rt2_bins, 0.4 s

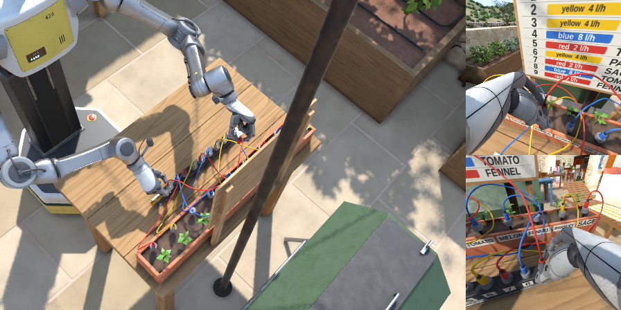R 685 38 66, 25 53 -81, 87 -50 -6, 0, tips 18 41 122, 19 64 123, 7 49 67, -11 47 60. L 786 287 234, 33 -47 -82, -82 -58 0, 0, tips 18 -41 122, 19 -64 124, 7 -49 67, -11 -47 60. Base. Camera 1230 -450 1708, -25 41 -88, 72 69 11

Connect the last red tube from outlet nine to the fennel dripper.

0 129 129 122 129 128 128 255 129 129 128 128 128 128 128 128 128 128 128 128 128 128 128 128 128 128 255 128 128 128 128 128 128 128 128 128 128 128 128 128 128 128
